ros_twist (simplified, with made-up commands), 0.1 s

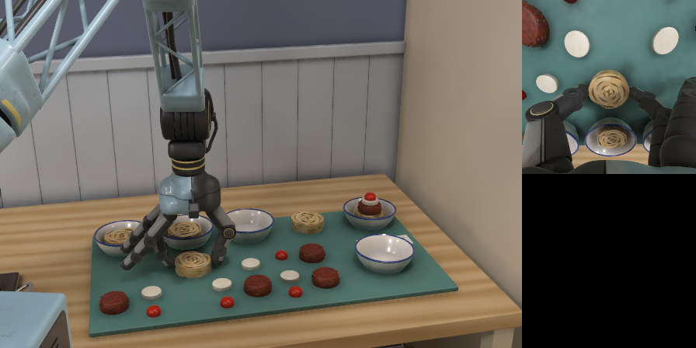R 729 -140 24, 0 1 -100, -20 98 1, 65, tips 0 -45 176, 30 121 160, 0 43 178, -30 124 157. Base. Camera -419 -373 665, 92 8 -38, 8 -100 -1

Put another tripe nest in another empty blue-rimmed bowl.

twist: {linear: {x: 0.002, y: -0.002, z: 0.016}, angular: {x: 0.00, y: 0.00, z: 0.00}}
gripper: {position: 0.049}
thumb: {thumb_x: 0.000, thumb_y: 0.000, thumb_z: 0.000}
index: {index_x: 0.000, index_y: -0.040, index_z: 0.030}
middle: {middle_x: 0.000, middle_y: -0.019, middle_z: 0.001}
ring: {ring_x: 0.000, ring_y: -0.040, ring_z: 0.030}
cmd_vel: {linear: {x: 0.000, y: 0.000}, angular: {z: 0.00}}
